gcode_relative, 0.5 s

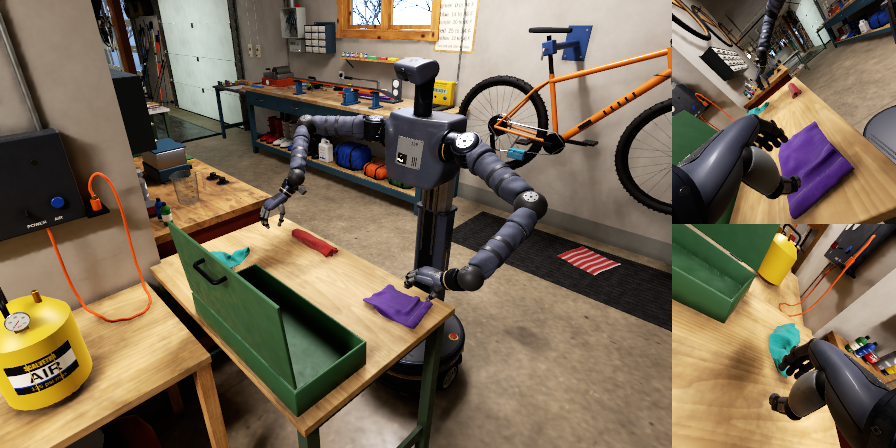R 553 -359 134, 14 0 -99, 97 -20 14, 37, tips 15 21 124, 21 73 125, 4 73 125, -13 73 122, -27 75 109. L 452 336 110, 0 -38 -93, 0 93 -38, 54, tips 15 -13 124, 21 -81 125, 4 -81 125, -12 -82 121, -27 -84 110. Base. Camera 1371 953 926, -59 -66 -46, -74 68 -2

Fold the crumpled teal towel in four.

T1 G91 G1 X25.8 Y-33.6 Z-15.6 A-0.8 B2.1 C-7.5 S37.3
T2 G91 G1 X0.0 Y0.0 Z0.0 A0.0 B0.0 C0.0 S54.0
